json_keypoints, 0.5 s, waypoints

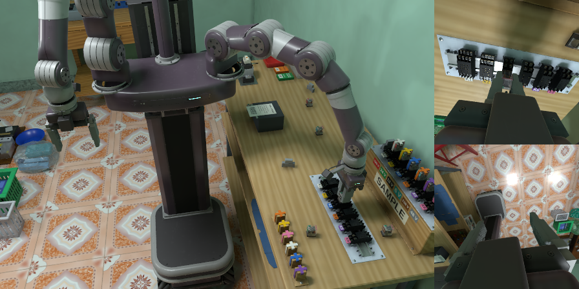R 306 -278 324, 0 0 -100, 0 -100 0, 94. L 418 516 60, 0 0 -100, 100 0 0, 20. Base. Camera 1158 10 985, -75 10 -65, 15 99 -3
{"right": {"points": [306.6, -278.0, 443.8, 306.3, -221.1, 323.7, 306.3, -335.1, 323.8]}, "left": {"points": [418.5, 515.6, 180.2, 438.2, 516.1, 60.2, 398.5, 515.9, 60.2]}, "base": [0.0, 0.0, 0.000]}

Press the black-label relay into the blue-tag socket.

{"right": {"points": [306.0, -277.7, 444.2, 305.9, -220.9, 324.1, 305.9, -334.9, 324.3]}, "left": {"points": [418.0, 516.2, 179.9, 445.1, 516.3, 59.9, 390.4, 516.6, 60.0]}}
